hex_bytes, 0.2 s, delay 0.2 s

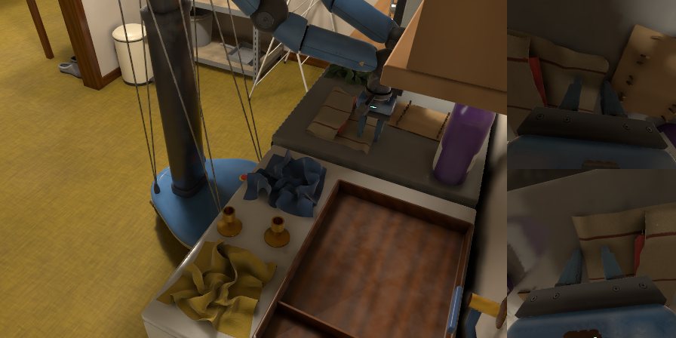R 334 740 972, 0 100 0, -89 0 46, 37. L 402 740 1099, 0 100 0, 89 0 -46, 37. Base. Camera 1610, 0 67 74, 100 0 0

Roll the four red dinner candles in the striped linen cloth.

8038028228008008009B98018058218008008009BE800800800
